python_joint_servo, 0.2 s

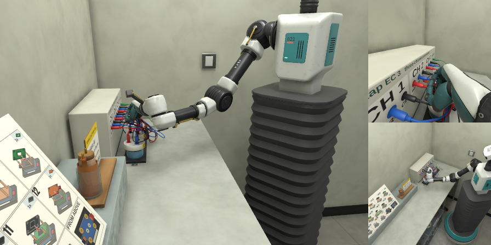R joints 31 12 56 -57 -90 131, 510 -519 151, 30 -60 -74, -60 -72 34, 0, tips 18 39 106, 19 51 107, 7 43 68, -10 41 61, -21 40 55. Torso joints 452. Base. Camera 1122 419 512, -68 -66 -33, -69 72 0
arm.servo_j([0.547, 0.218, 0.983, -0.992, -1.569, 2.284])
arm.gripper.move(0.000)
arm.move_thumb(0.018, 0.039, 0.106)
arm.move_index(0.019, 0.051, 0.107)
arm.move_middle(0.007, 0.043, 0.068)
arm.move_ring(-0.010, 0.041, 0.061)
arm.move_little(-0.021, 0.040, 0.055)
torso.move(0.452)
base.move(0.000, 0.000, 0.000)

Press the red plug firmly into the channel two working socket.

arm.servo_j([0.556, 0.218, 0.960, -0.992, -1.559, 2.296])
arm.move_thumb(0.018, 0.043, 0.104)
arm.move_index(0.020, 0.047, 0.105)
arm.move_middle(0.007, 0.043, 0.069)
arm.move_ring(-0.010, 0.041, 0.062)
arm.move_little(-0.021, 0.040, 0.056)
